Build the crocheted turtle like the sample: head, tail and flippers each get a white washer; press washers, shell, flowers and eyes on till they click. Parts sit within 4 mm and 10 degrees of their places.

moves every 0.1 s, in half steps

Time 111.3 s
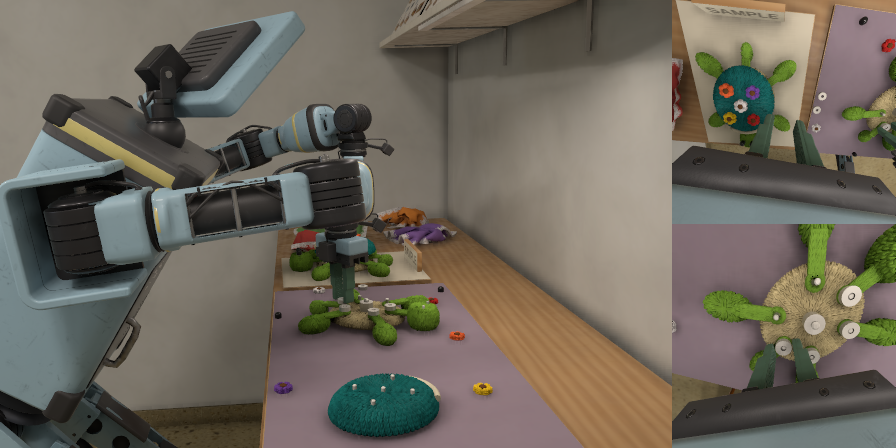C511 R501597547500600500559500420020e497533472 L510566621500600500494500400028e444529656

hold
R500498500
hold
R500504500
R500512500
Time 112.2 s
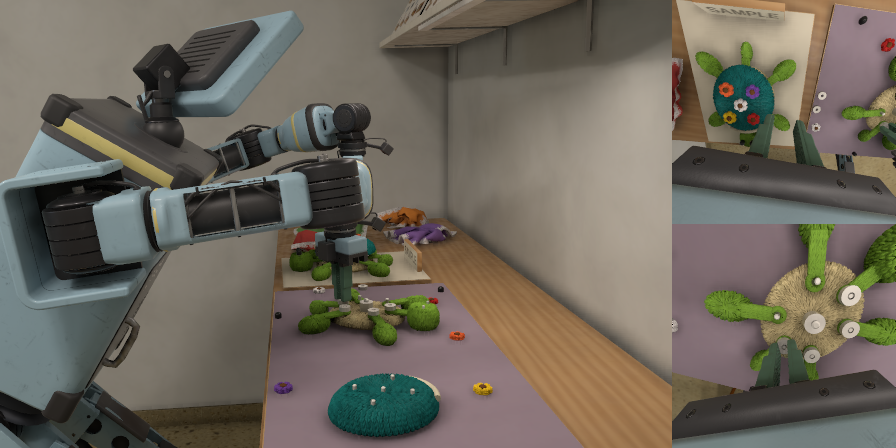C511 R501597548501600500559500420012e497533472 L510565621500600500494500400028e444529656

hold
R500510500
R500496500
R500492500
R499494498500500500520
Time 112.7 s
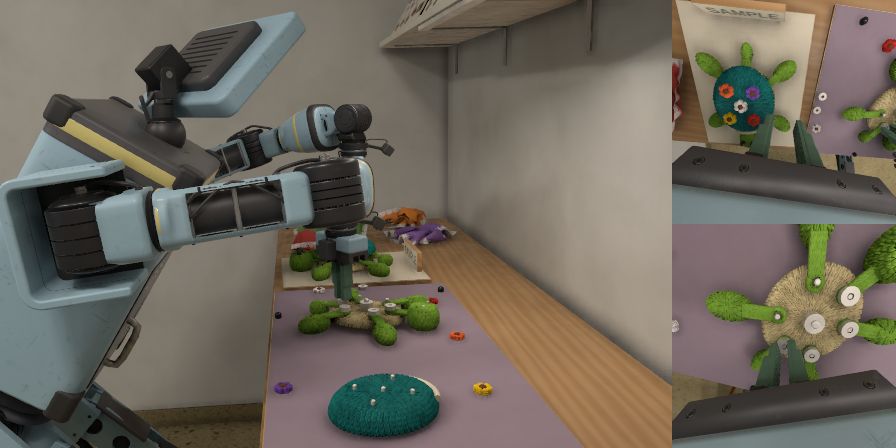C511 R501596548500600500560500420012e497532472 L510566621500600500494500400028e444529656

R499498498
hold
hold
hold
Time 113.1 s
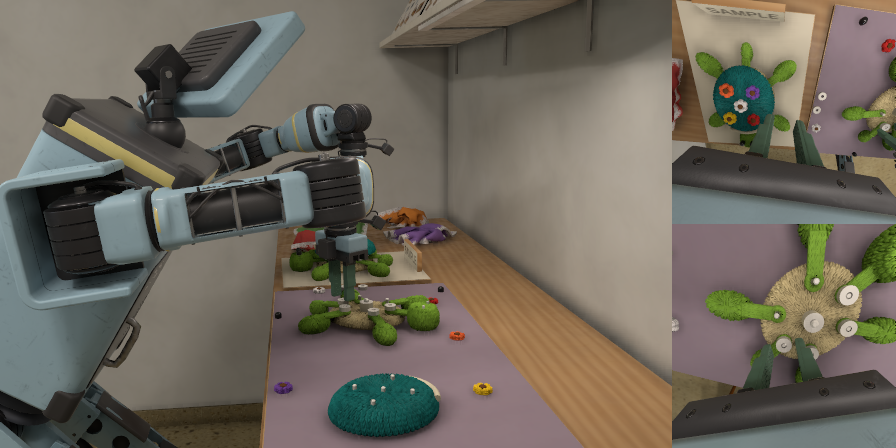C511 R501596547500600500560500420032e497532472 L510566621500600500494500400028e444529656

R500504500
R500508500
R500512500
R500510500
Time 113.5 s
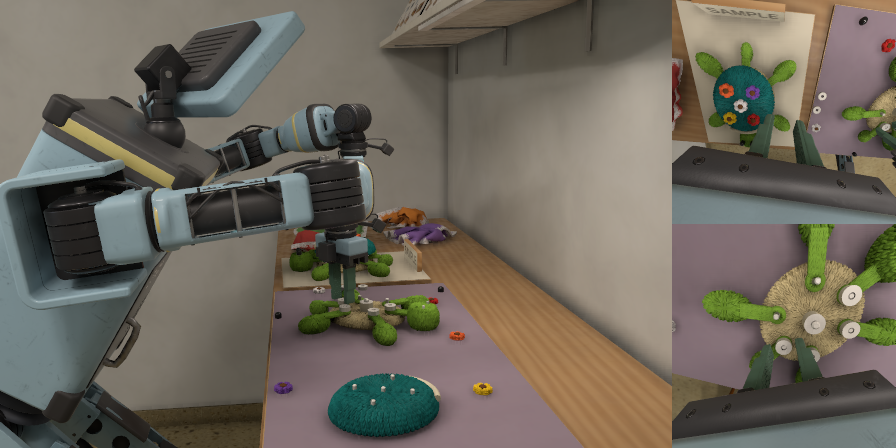C511 R501598547500600500560500420032e497533472 L510566621500600500494500400028e444529656

R500506500
hold
R500500500500500500468
hold
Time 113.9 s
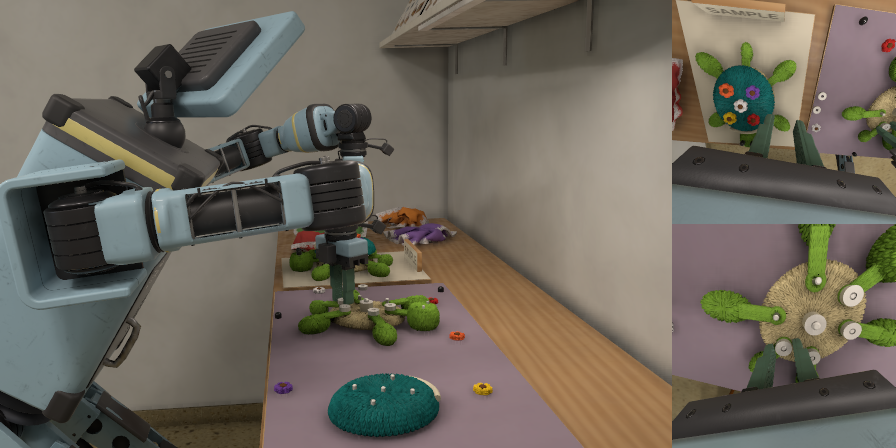C511 R501598547500600500560500420020e497533472 L510566621500600500494500400028e444529656

hold
hold
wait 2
R500496500
R500494500
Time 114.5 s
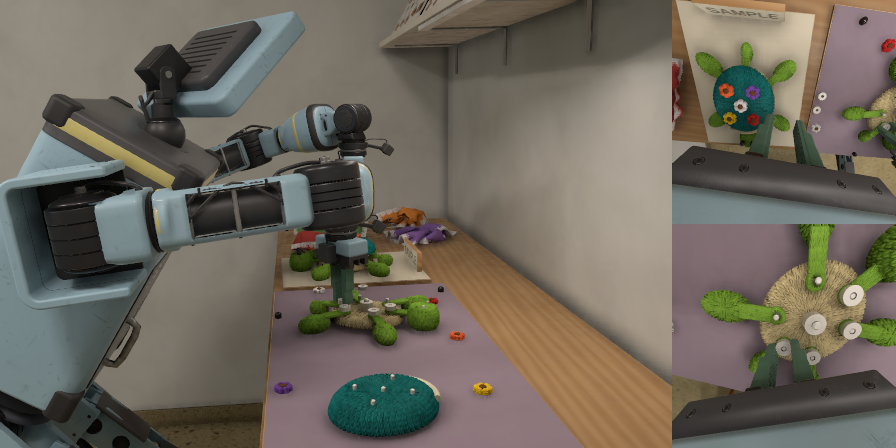C511 R501598547500600500560500420020e497533472 L510566621500600500494500400028e444529656

R500494500
hold
hold
hold
R500500500
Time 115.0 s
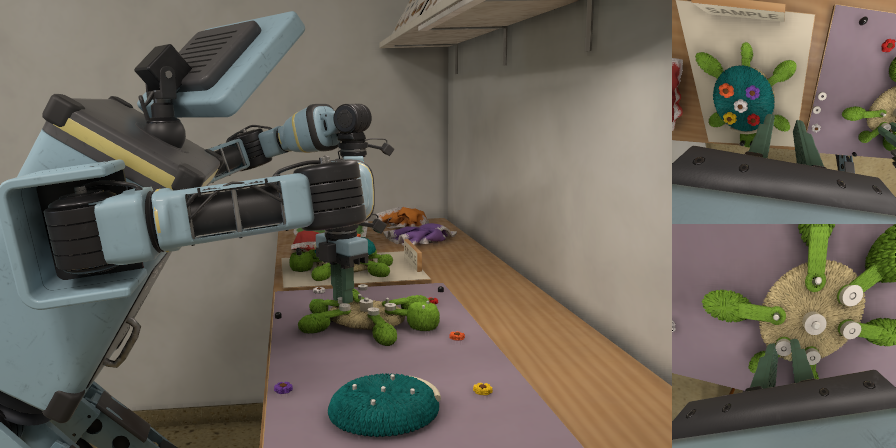C511 R501598547499600500559500420020e497533472 L510566621500600500494500400028e444529656

R500502500
R500504500
R500502500500500500510
hold
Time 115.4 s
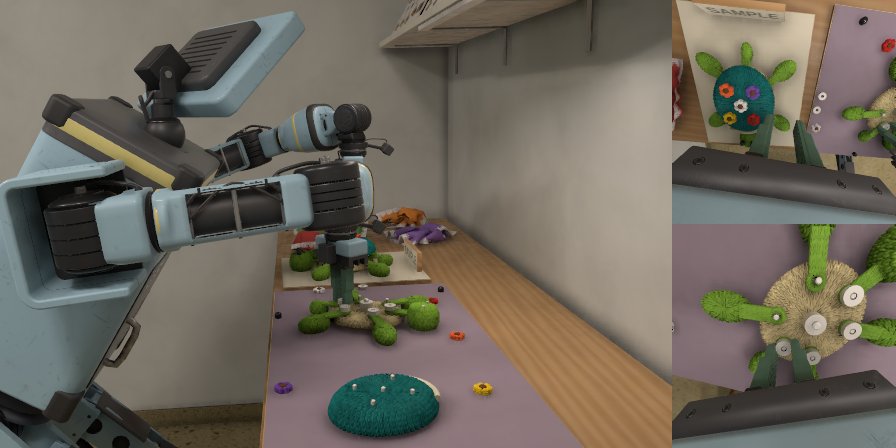C511 R501598547500600500559500420026e497533472 L510565621500600500494500400028e444529656

hold
hold
R500498500 L499500498
R500488500 L496500488
R500472500 L492500471500502500504
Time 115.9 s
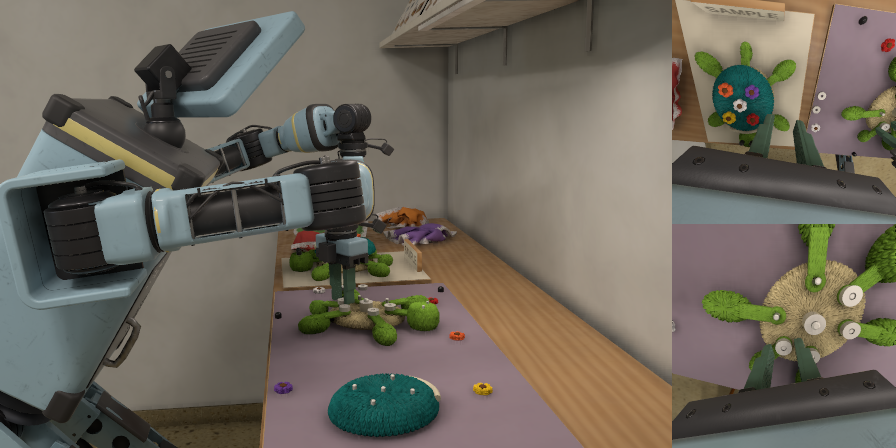C511 R501597547500600500559500420030e497533472 L510566620500600500494500400028e444529656

R500446500e497462499 L484500443500506500500
R502424495 L478504421500508500503
R504414469500494500500 L474526410500510500500
R508420437500488500500 L476556413500508500500
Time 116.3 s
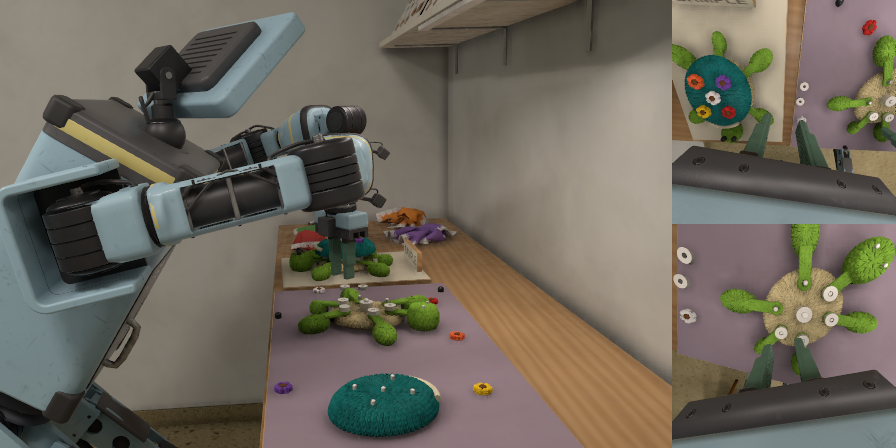C511 R501582545500600500561500421030e496524469 L505568605500600500488500401035e448529654

R514446410500482500500 L482588438500506500500
R514472392498478501500 L489608465e510534497
R515490384498476501500 L497608486
R516498382498474501500 L500594496500500500500
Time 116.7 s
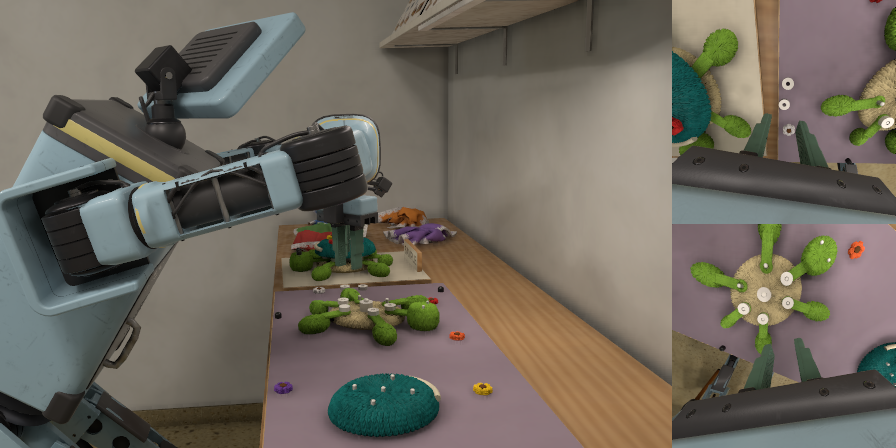C511 R504574523500600500573500431030e495521447 L503589596500600500486500401035e451536653

R517502379498476501500 L500568500
R517500379500476500500 L500540500
R515500380500476500500e460512390 L500518500
R515500380498476501500e454510402
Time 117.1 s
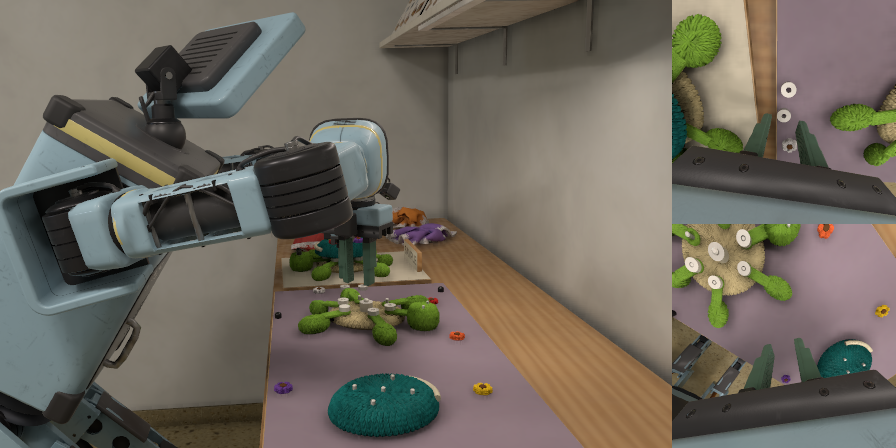C511 R508574497501600501584500446030e489524422 L503599596500600500486500401035e451541653

R516500382498476501500e448510407
R516500382498476501500
R516500382498476501500
R515504384498476501500
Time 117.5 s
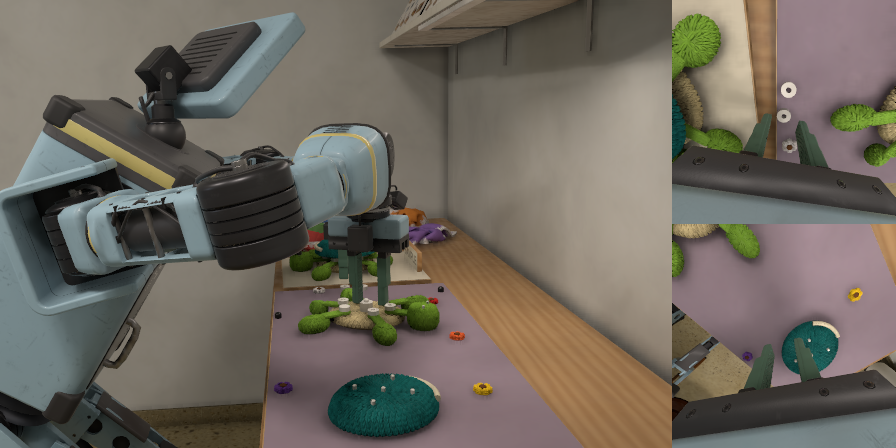C511 R511575471500600500593500462030e477528403 L503599596500600500486500401035e451541653

R513508394500478500500
R512512409500482500500
R509514439498488501500
R504516469498494501500
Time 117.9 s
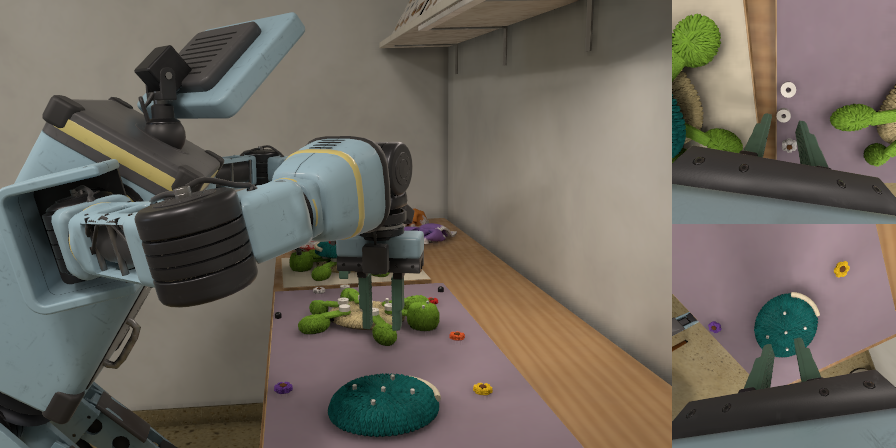C511 R513577451500600501597500475030e466532392 L503599595500600500486500401035e451541653

R501512488
R501504497500498500500
hold
hold
